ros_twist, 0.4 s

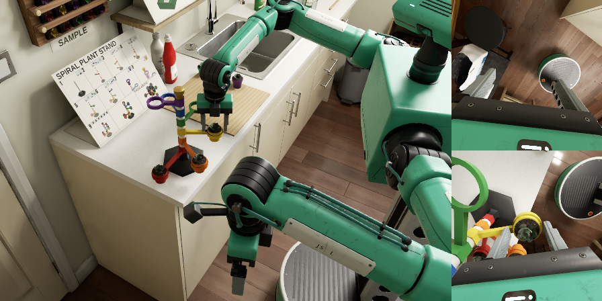R 607 -28 158, 0 0 -100, -98 -20 0, 61. L 436 547 335, 0 0 -100, 0 -100 0, 110. Base. Camera 415 933 979, 11 -72 -69, -98 -18 3

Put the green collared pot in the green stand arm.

right_twist: {linear: {x: 0.020, y: -0.082, z: 0.136}, angular: {x: -0.07, y: -0.02, z: 0.03}}
right_gripper: {position: 0.061}
left_twist: {linear: {x: 0.000, y: 0.000, z: 0.000}, angular: {x: 0.00, y: 0.00, z: 0.00}}
left_gripper: {position: 0.110}
cmd_vel: {linear: {x: 0.000, y: 0.000}, angular: {z: 0.000}}
